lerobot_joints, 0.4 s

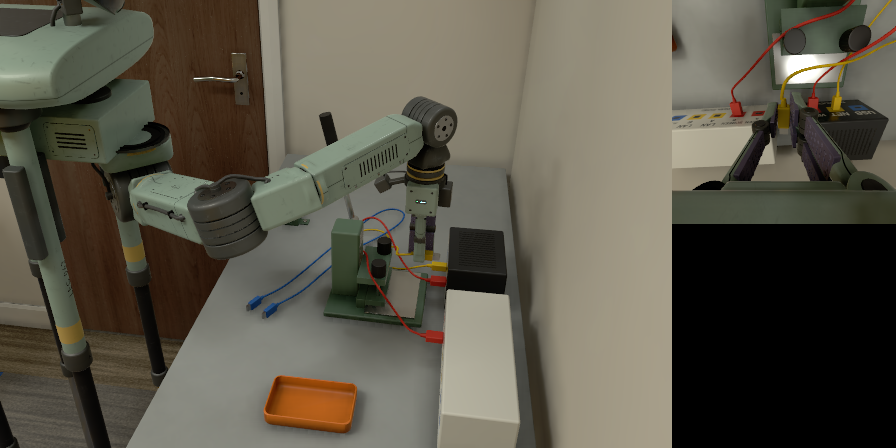R joints 49 104 -79 92 -75 100 -130, 750 -4 160, 0 0 -100, 6 100 0, 14. Torso joints 618. Base. Camera 782 -1019 815, -15 84 -51, 98 18 -1
{"j1.pos": 48.5, "j2.pos": 104.4, "j3.pos": -78.9, "j4.pos": 92.1, "j5.pos": -74.9, "j6.pos": 99.9, "j7.pos": -130.3, "grip.pos": 12, "t1.pos": 618.3, "forward.pos": 0.0, "left.pos": 0.0, "turn_left.pos": 0.0}

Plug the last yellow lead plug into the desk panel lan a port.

{"j1.pos": 62.8, "j2.pos": 101.3, "j3.pos": -77.9, "j4.pos": 95.7, "j5.pos": -77.3, "j6.pos": 100.8, "j7.pos": -144.2, "grip.pos": 0, "t1.pos": 618.2, "forward.pos": -0.1, "left.pos": 0.0, "turn_left.pos": 0.0}
